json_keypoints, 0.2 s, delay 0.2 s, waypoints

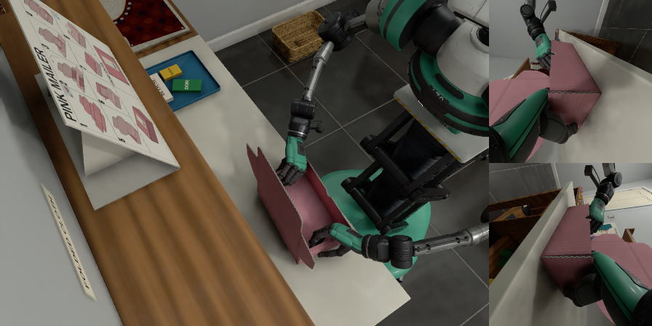R 481 -121 828, 70 0 -72, 14 98 14, 6, tips 13 35 124, 21 55 123, 4 56 125, -13 59 122, -27 61 109. L 507 114 828, 68 -13 -72, 5 99 -13, 5, tips 14 -35 124, 21 -55 124, 4 -56 126, -13 -59 121, -28 -60 109. Base. Camera 876 306 1884, -27 -43 -86, -86 52 1
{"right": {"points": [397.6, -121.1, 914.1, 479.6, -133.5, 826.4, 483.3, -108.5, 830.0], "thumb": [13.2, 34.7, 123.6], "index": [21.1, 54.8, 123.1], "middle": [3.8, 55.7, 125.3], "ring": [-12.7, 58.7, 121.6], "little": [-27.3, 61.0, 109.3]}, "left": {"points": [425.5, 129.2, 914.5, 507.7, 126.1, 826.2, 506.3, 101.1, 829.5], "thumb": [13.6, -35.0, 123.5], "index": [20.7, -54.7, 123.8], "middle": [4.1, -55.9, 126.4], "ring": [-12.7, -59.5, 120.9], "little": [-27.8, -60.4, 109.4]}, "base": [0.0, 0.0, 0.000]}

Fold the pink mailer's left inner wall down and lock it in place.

{"right": {"points": [414.8, -129.8, 909.0, 500.0, -130.4, 824.0, 500.8, -110.6, 827.0], "thumb": [13.9, 50.1, 118.6], "index": [21.0, 53.3, 122.6], "middle": [4.8, 48.7, 122.2], "ring": [-12.2, 58.2, 121.3], "little": [-27.8, 60.0, 109.2]}, "left": {"points": [418.7, 129.0, 909.7, 503.0, 128.8, 823.6, 503.6, 108.5, 826.7], "thumb": [16.5, -50.1, 118.4], "index": [20.6, -52.1, 122.9], "middle": [4.5, -48.4, 123.1], "ring": [-12.4, -58.1, 120.2], "little": [-26.9, -58.2, 108.8]}, "base": [0.5, -0.3, 0.000]}
